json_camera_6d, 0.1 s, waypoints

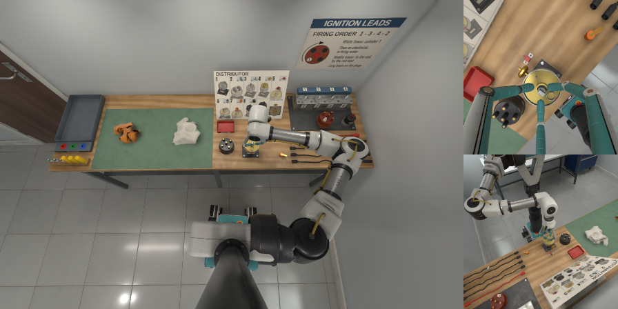R 114 -68 1089, 2 30 95, 13 94 -30, 30, tips 0 -21 199, 18 11 199, -19 11 199. Base. Camera 1923, 0 -36 -93
{"arm": {"position": [0.114, -0.068, 1.089], "rotation": [0.991, -0.130, 0.024, 0.131, 0.945, -0.301], "gripper": 0.030, "thumb": [0.000, -0.021, 0.199], "index": [0.018, 0.011, 0.199], "middle": [-0.019, 0.011, 0.199]}, "base": [0.000, 0.000, 0.000]}

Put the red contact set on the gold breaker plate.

{"arm": {"position": [0.115, -0.111, 1.054], "rotation": [0.999, 0.029, -0.014, -0.032, 0.937, -0.349], "gripper": 0.026, "thumb": [0.000, -0.018, 0.199], "index": [0.014, 0.008, 0.198], "middle": [-0.016, 0.009, 0.198]}, "base": [0.000, 0.000, 0.000]}
